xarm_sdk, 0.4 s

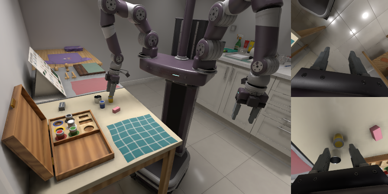R 295 -298 74, 22 -10 -97, 43 90 1, 54. L 218 427 169, -1 0 -100, -29 96 0, 54. Base. Camera 909 404 532, -73 -50 -47, -59 80 6
right.set_servo_cartesian([295.0, -297.7, 74.5, 179.7, 13.9, 154.4])
right.set_gripper_position(486)
left.set_servo_cartesian([217.8, 426.7, 169.4, -179.8, -0.4, -163.3])
left.set_gripper_position(487)
base.move(0.0, 0.0, 0.0)

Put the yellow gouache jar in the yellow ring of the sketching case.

right.set_servo_cartesian([294.0, -297.9, 50.9, 179.7, 13.8, 154.4])
left.set_servo_cartesian([218.0, 426.6, 169.4, -179.8, -0.4, -163.3])
